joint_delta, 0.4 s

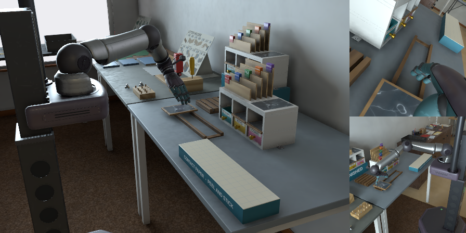R joints -28 85 49 45 98 -98 -22, 575 331 72, 19 -4 -98, 5 -100 5, 96, tips 15 -21 118, 21 115 119, 4 115 120, -13 116 116, -28 113 96. Torso joints 716. Base. Camera -43 -1217 630, 33 87 -36, 93 -36 -3

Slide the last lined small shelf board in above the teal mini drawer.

R495517497488496511502499t500500500i500500500m500500499r500500500l500500500 B500500500
